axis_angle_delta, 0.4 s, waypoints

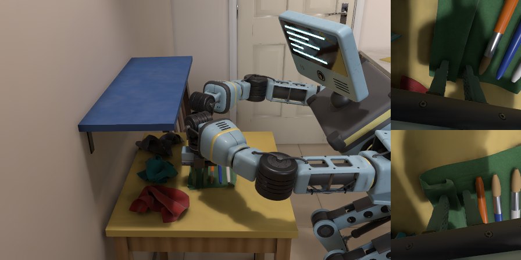R 642 -68 15, 3 1 -100, -100 0 -3, 24. L 643 105 14, 3 1 -100, -100 0 -3, 25. Base. Camera 561 1156 715, 8 -90 -44, -100 -6 -5

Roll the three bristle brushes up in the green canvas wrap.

right position: 0.1 0.0 -0.4; rotation: 0.03 -1.00 0.02 0.3; gripper: 1.9
left position: 0.1 0.0 -0.3; rotation: 0.19 -0.06 0.98 0.1; gripper: 1.8
